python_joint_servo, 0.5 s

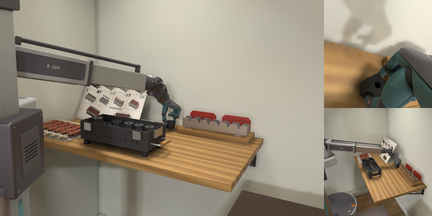R joints 37 79 288 -16 -45 27, 730 -534 38, 0 0 -100, 57 -82 0, 16, tips 15 19 122, 15 69 123, 7 32 74, -8 28 67, -17 30 58. Torso joints 682. Base. Camera -803 -570 427, 98 5 -20, 6 -100 3
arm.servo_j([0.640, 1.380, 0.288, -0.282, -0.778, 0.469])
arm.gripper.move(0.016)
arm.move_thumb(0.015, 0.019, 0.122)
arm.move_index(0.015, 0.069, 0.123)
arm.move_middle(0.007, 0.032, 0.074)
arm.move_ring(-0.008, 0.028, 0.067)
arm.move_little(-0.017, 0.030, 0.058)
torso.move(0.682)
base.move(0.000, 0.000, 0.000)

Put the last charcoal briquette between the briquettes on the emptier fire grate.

arm.servo_j([0.602, 1.468, 0.253, -0.280, -0.871, 0.474])
arm.gripper.move(0.002)
arm.move_thumb(0.016, 0.034, 0.118)
arm.move_index(0.017, 0.053, 0.120)
arm.move_middle(0.007, 0.032, 0.069)
arm.move_ring(-0.008, 0.029, 0.063)
arm.move_little(-0.016, 0.031, 0.058)
